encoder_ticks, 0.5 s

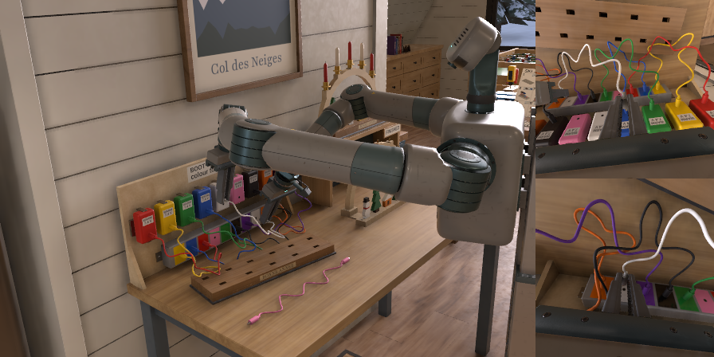R joints 95 29 -116 101 -122 69 -78, 710 -173 59, 48 -16 -87, 31 95 0, 11. L joints 101 17 -100 78 -88 76 -137, 739 51 213, 25 -8 -97, 31 95 0, 11. Torso joints 680. Base. Camera -25 1363 784, 40 -86 -32, -91 -41 -5
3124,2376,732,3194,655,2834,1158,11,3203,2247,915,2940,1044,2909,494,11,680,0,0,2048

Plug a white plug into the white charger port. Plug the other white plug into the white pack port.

3122,2370,735,3153,668,2816,1125,0,3203,2247,915,2940,1044,2909,494,0,680,0,0,2048
